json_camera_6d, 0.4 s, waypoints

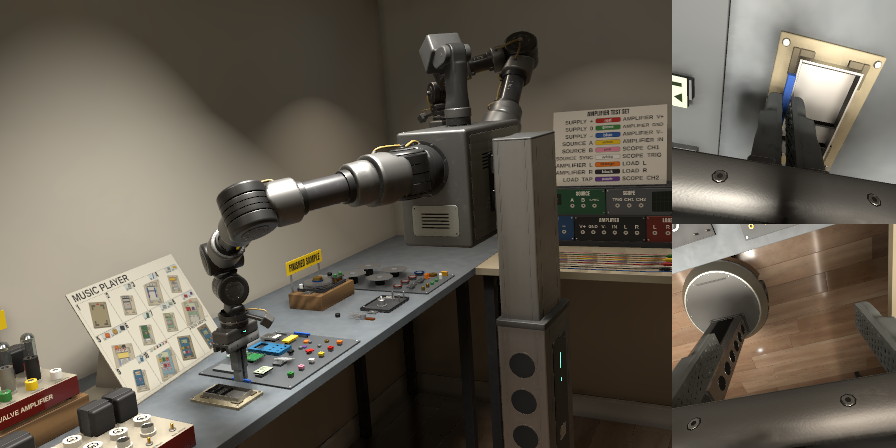R 356 -217 2243, 9 98 16, 55 -19 82, 110. L -220 348 1588, 9 98 17, -51 19 -84, 5. Base. Camera 623, -9 -98 -16
{"right": {"position": [0.356, -0.217, 2.243], "rotation": [-0.833, -0.016, 0.553, 0.546, -0.187, 0.817], "gripper": 0.110}, "left": {"position": [-0.220, 0.348, 1.588], "rotation": [0.854, 0.009, -0.520, -0.512, 0.189, -0.838], "gripper": 0.005}, "base": [0.000, 0.000, 0.000]}

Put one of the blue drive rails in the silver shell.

{"right": {"position": [0.356, -0.217, 2.244], "rotation": [-0.833, -0.015, 0.553, 0.546, -0.187, 0.817], "gripper": 0.110}, "left": {"position": [-0.221, 0.357, 1.578], "rotation": [0.854, 0.007, -0.520, -0.512, 0.185, -0.839], "gripper": 0.007}, "base": [0.000, 0.000, 0.000]}
